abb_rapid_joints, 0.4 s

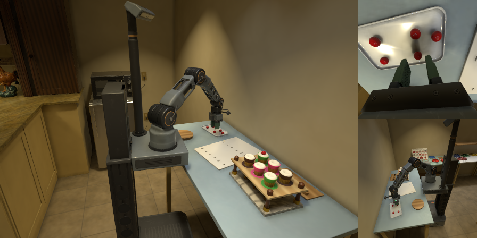R joints -36 50 84 0 45 20, 486 315 919, 0 0 -100, 29 -96 0, 35. Torso joints 580. Base. Camera -61 -987 1522, 19 91 -37, 98 -20 1
MoveAbsJ [-36.4,50.2,84.3,-0.1,45.2,19.8], vmax, fine, tool0;
g_MoveTo 34.9;
Set_torso [580.3];
Set_base [0.0,0.0,0.0];

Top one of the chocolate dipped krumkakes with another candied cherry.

MoveAbsJ [-36.2,53.6,83.5,-0.1,42.6,19.6], vmax, fine, tool0;
g_MoveTo 31.9;
